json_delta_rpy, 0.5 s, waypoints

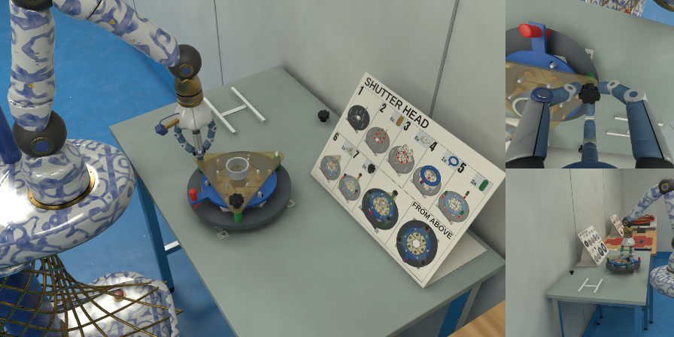R 401 -21 121, 1 0 -100, 9 100 0, 27, tips 0 -22 146, 19 11 146, -19 11 147. Base. Camera 278 -1025 994, 18 70 -69, 96 -29 -4

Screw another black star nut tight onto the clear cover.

{"arm": {"position": {"x": -0.6, "y": -0.2, "z": 0.6}, "rotation": {"roll": 0.3, "pitch": 0.4, "yaw": -68.5}, "grip": 0.09, "thumb": {"thumb_x": 0.0, "thumb_y": 10.5, "thumb_z": -4.9}, "index": {"index_x": -12.5, "index_y": -7.5, "index_z": -6.4}, "middle": {"middle_x": 14.4, "middle_y": -7.3, "middle_z": -7.1}}, "base": {"forward": 0.0, "left": -0.1, "turn_left": 0.0}}
